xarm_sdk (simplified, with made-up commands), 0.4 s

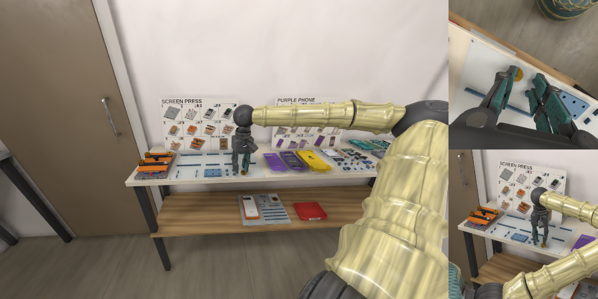R 544 -430 43, 1 1 -100, 33 94 1, 33. Base. Head -35 28. Camera 125 -53 434, 72 -50 -48, -57 -82 0
arm.set_servo_cartesian([543.9, -429.9, 43.1, 179.2, 0.3, 160.5])
arm.set_gripper_position(250)
base.move(0.0, 0.0, 0.0)
head.move(-34.6, 28.4)

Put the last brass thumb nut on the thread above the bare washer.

arm.set_servo_cartesian([532.9, -442.0, 40.1, 179.6, 0.1, 159.3])
base.move(0.0, 0.1, 0.0)
